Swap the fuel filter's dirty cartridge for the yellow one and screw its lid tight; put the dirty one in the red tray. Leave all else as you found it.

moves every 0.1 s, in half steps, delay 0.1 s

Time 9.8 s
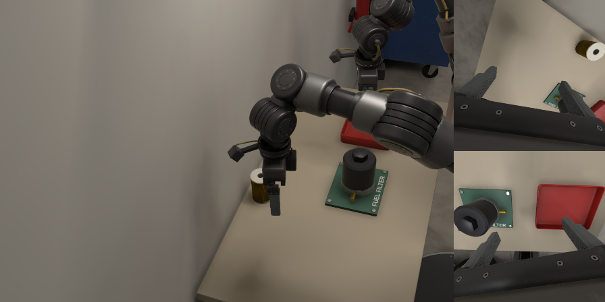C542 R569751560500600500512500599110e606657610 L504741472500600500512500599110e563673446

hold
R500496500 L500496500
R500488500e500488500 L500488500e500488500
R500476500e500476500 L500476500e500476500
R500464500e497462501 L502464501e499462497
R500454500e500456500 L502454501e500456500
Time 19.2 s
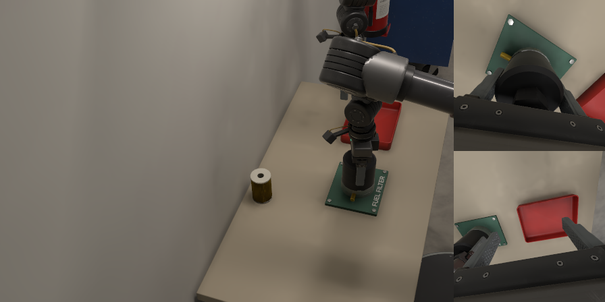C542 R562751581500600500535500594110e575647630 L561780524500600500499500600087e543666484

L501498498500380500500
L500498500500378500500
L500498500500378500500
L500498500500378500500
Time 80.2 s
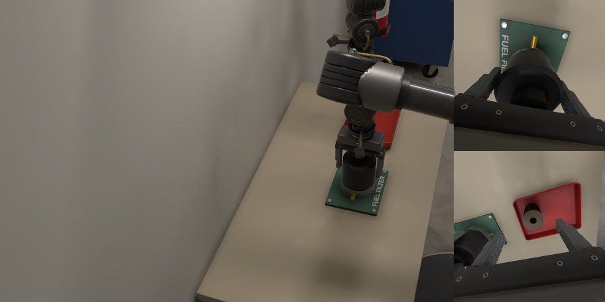C542 R568756580500600500542500591090e572657633 L561780524501600500406501534097e541671481

L502500501500376500500
L500500500499378502500
L500500500499378502500e495514492
L500500500500378500500
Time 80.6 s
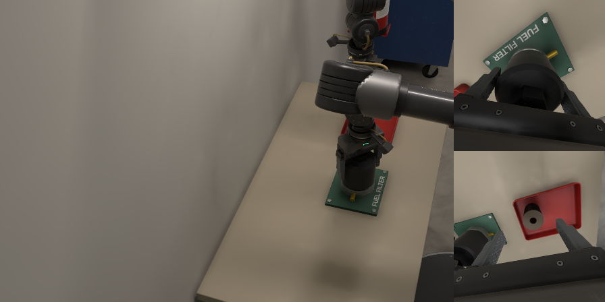C542 R568756580500600500542500591090e572657633 L561780524501600500407501464097e540675478

L502500501500376500500
L500498500500376500500e495516490
L501500498500376500500
L501500498500376500500
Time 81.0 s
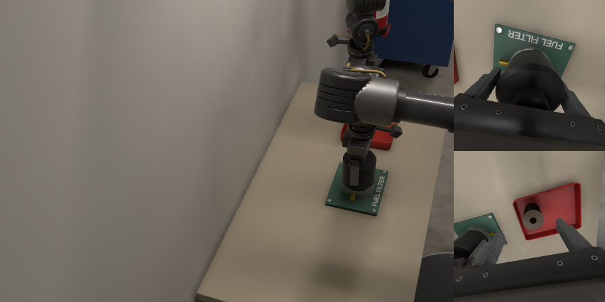C542 R568756580500600500542500591090e572657633 L561780524500600500471500404097e539678477

L500502500500374500500e498516496
L500500500500376500500
L500500500500376500500
L503500499498376499500
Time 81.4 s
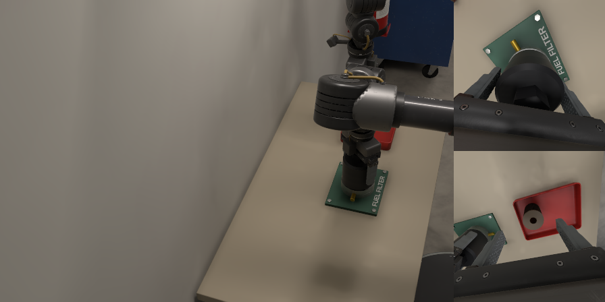C542 R568756579500600500542500591090e572657633 L561780524500600501551501414097e538681475

L500500500498376499500
L500500500500400500500
L500500500500444500500
hold
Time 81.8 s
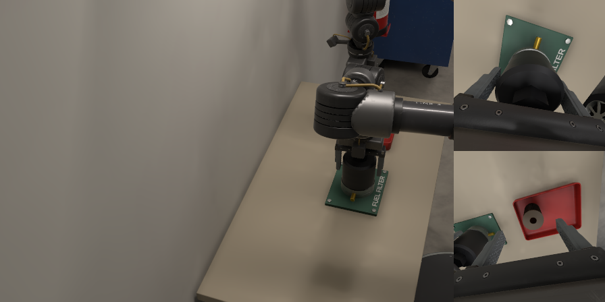C542 R568756579500600500542500591090e572657633 L561780524500600500597500474097e538685474

hold
hold
L500500500500502500460
L500500500500500500460
L500498500500500500460
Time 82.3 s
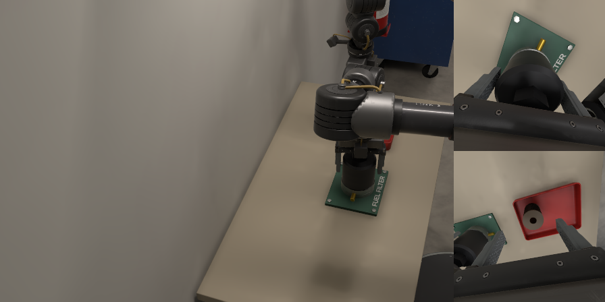C542 R568756580500600500542500591090e572657633 L561780524500600500598500482097e538686474

Le502494504
L500498500500500500490
L500498500500500500490
L500498500500524500490
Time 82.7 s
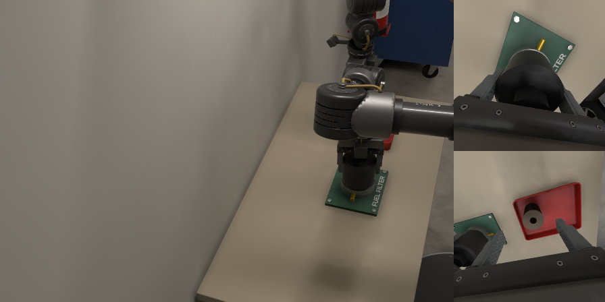C542 R568756579500600500542500591090e572657633 L561780524500600500598500482087e538685474

L500500500500566500500
L500500500500602500500e501484506
L500500500500618500500
L500500500500618500500
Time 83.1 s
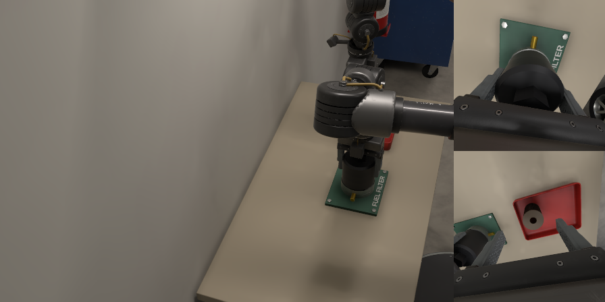C542 R568756579500600500542500591090e572657633 L561780524500600500586500449086e538684475

L500500500500620500500e504478509
L500500500502620501500
L500500500502620501500
L500500500500620500500
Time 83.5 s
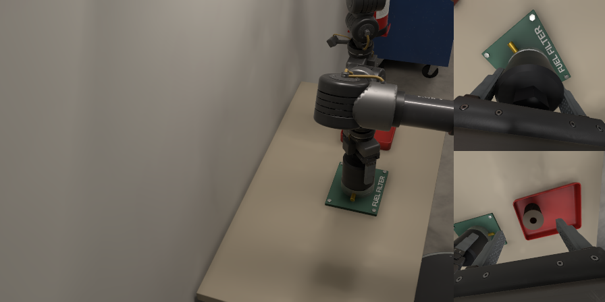C542 R568756579500600500542500591090e572657633 L561780524500600500524500403086e539680476

L500500500500618500500e503480507
L499500502500618500500
L499500502500620500500
L499500502500622500500
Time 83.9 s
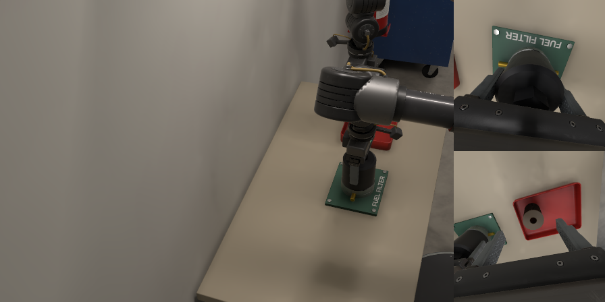C542 R568756579500600500542500591090e572657633 L561780524500600500458500409086e539677478

L499500502501620498500e507478511
L500500500501620498500
L500500500501618498500
L500500500501620498500
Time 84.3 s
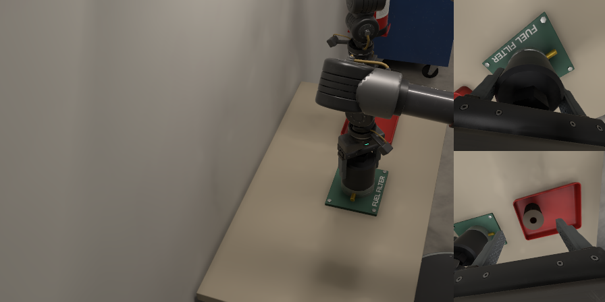C542 R568756579500600500542500591090e572657633 L561780524500600500403500476086e541673480

L500500500500620500500
L500500500500618500500e509480515
L502500501500618500500
L502500501500620500500
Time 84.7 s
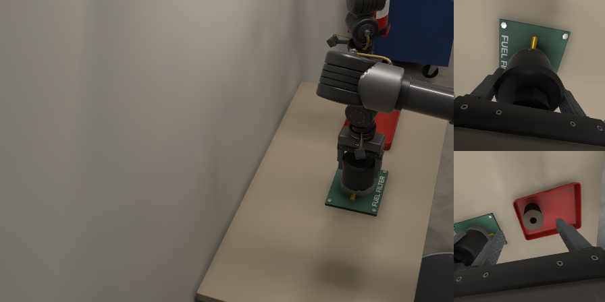C542 R568756579500600500542500591090e572657633 L561780524500600500415500552086e542670482

L500500500500622500500e500504500
L500500500500610500500
L500498500500590500500
L500498500500572500500
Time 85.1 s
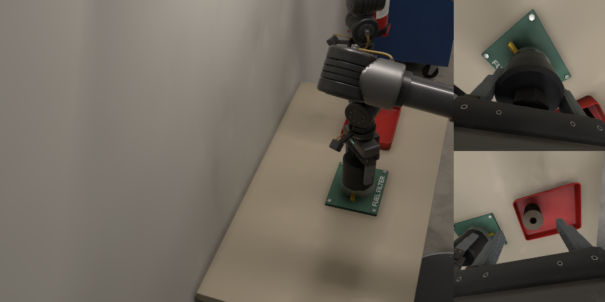C542 R568756580500600500542500591090e572657633 L561780524500600500475500597086e542669482

L500498500500566500500
L500498500500554500500
hold
hold
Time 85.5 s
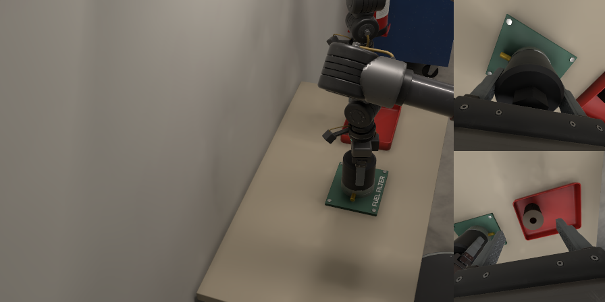C542 R568756580500600500542500591090e572657633 L561780524500600500511500599087e543668483

L503498499500510500500
hold
hold
hold
